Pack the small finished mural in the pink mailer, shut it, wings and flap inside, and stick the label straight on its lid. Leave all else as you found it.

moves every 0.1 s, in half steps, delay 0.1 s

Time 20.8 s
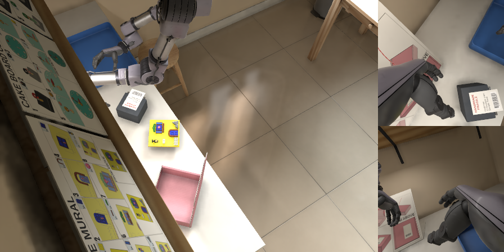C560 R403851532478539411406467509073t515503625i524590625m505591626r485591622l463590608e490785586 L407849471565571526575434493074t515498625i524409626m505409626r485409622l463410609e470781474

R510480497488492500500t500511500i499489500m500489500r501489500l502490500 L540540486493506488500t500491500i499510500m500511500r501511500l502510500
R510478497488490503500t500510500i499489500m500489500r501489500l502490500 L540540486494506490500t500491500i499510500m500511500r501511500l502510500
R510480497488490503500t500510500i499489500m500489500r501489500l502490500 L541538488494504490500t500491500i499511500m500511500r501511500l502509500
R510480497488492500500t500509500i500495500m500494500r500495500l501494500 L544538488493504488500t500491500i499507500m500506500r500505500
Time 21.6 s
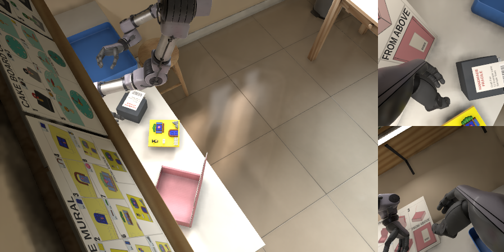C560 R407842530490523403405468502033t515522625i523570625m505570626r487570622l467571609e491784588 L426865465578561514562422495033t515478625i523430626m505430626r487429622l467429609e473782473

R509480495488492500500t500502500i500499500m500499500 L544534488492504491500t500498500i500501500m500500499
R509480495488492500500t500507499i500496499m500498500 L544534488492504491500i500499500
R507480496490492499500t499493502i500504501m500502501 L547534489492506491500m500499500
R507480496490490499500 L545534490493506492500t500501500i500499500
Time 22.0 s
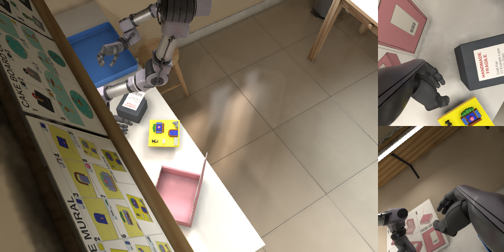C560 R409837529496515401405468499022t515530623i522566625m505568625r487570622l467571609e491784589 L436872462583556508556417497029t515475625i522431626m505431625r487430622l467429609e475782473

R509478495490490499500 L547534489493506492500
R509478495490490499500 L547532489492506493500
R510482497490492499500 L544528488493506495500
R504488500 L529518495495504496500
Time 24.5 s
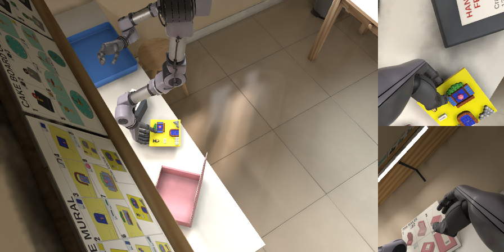C560 R412831528505506400405469494029t515525625i522569625m505569625r487570622l467571609e491784589 L464883459587550499550413500012t515472624i521444626m505445625r488443622l468433609e492785474

Lt502476492i499514495m500504497r501507500l500501500
Lt505462483i498521491m500508495r500505498l500502500
Lt506460480i498521490m500510495r501509496
Lt506459480i498522490m500510495r501509496l500502500
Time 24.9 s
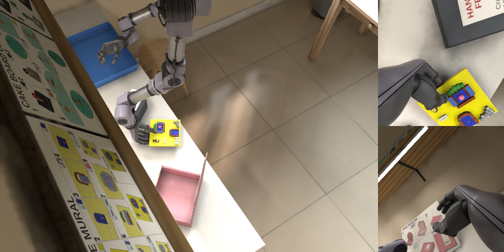C560 R412831528505506400405469494029t515525625i522569625m505569625r487570622l467571609e491784589 L464883459587550499550413500007t514470624i521448625m505447624r489447623l468434609e491785474

L498498501t506459479m500510495r501508496l500503500
L500488500m500509496
L500474500t507458478m500508496r500506497l500502500
L500460500t507462480i498521489l500502500
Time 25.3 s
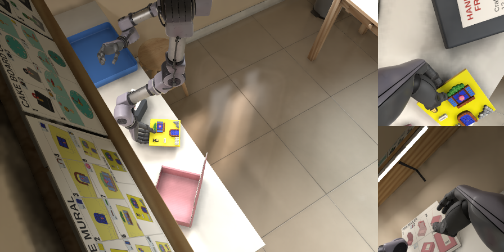C560 R412831528505506400405469494029t515525625i522569625m505569625r487570622l467571609e491784589 L464882459587549500549413500003t514467623i521450625m505449624r489448622l468436609e492785474

L500448500
L500440500m500509495l500502500
L502438496500502500500
L512446472501518502500m500507496l500502500
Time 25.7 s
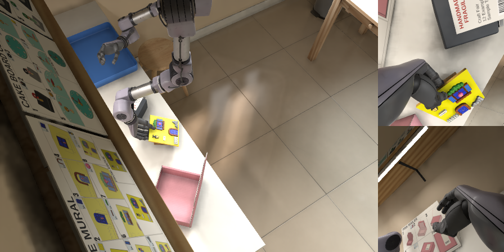C560 R412831528505506400405469494029t515525625i522569625m505569625r487570622l467571609e491784589 L464872459586550499550414500001t514466623i521450625m505450623r489450621l469439609e500785476

L522458443501534502500
L529466427501542502500i498522488r500503499l500502499
L531468422499546503500
L533472421500550504500
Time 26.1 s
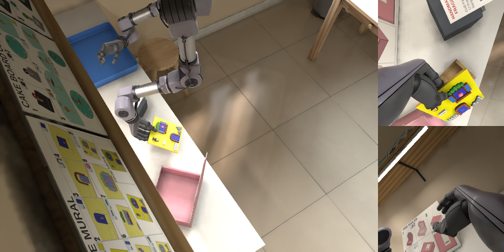C560 R412831528505506400405469494029t515525625i522569625m505569625r487570622l467571609e491784589 L468862448583553482551415489001t514466623i521450625m505450623r489451621l469441609e510784472

L534476423501552506500
L535482422503556505500
L536486423503556505500
L533490425503556505500
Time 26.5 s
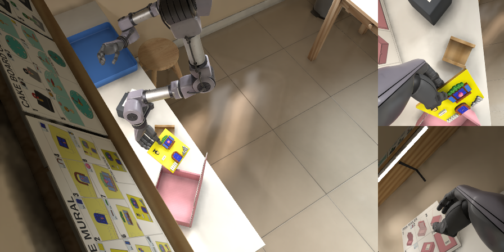C560 R412831528505506400405469494029t515525625i522569625m505569625r487570622l467571609e491784589 L474857430568557453547418468001t514466623i521450625m505450623r489450621l470442608e522780463

L534490427503558505500
L534492432502556503500
L534494434502556503500t507462480m500506497l499499501
L535496436502556503500
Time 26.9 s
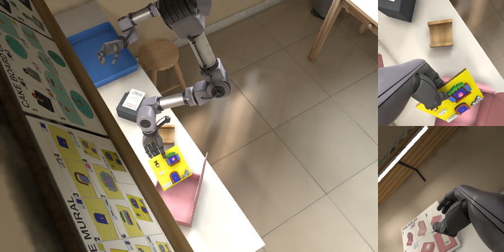C560 R412831528505506400405469494029t515525625i522569625m505569625r487570622l467571609e491784589 L480855415543560433534420451001t514466623i521450625m505450623r489450621l470442608e536772451

L538498434501556502500
L542498434500556500500l500502500
L543500435502556499500
L553502432501556497500
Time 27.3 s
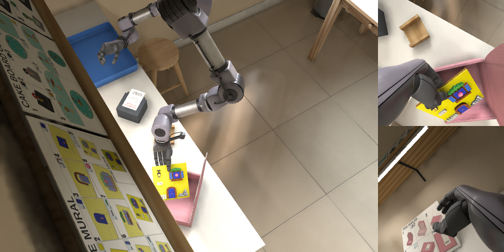C560 R412831528505506400405469494029t515525625i522569625m505569625r487570622l467571609e491784589 L487854399507561421509421439001t515466623i521450625m505450623r489450621l469441609e546760438

L557502435500552496500m500506498l500502500
L537502460498532497500
L512500489499510498500
Li498523487m500506497l500502500
